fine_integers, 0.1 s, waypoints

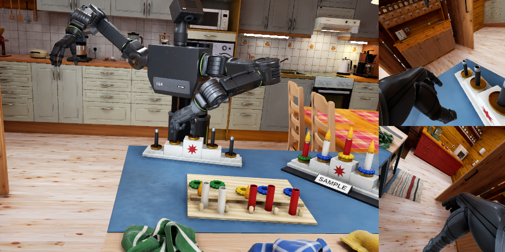R 494 -282 336, 0 0 -100, 100 0 0, 81, tips 13 -10 103, 18 89 104, 3 90 105, -11 90 102, -24 88 86. L 472 234 143, -33 -14 -94, -39 92 0, 38, tips 12 -4 105, 12 -74 105, 5 -36 62, -9 -34 54, -18 -33 49. Base. Camera 1519 724 480, -88 -39 -26, -42 91 7
49368,-28216,33626,-22202,-22209,20,8060,1252,-1035,10329,1775,8898,10427,330,8962,10528,-1055,8990,10218,-2368,8784,8577,47169,23408,14342,5550,-27299,1012,3806,1241,-435,10458,1208,-7378,10540,517,-3622,6181,-872,-3450,5386,-1830,-3284,4930,0,0,0

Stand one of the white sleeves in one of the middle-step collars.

49330,-28205,33655,-22208,-22213,9,8060,1252,-1034,10329,1776,8898,10428,330,8961,10528,-1056,8989,10218,-2368,8783,8577,54487,29680,13589,14695,-24189,2575,3844,1248,-412,10458,1211,-7397,10540,517,-3632,6237,-872,-3354,5543,-1742,-3227,4958,-7,32,-6
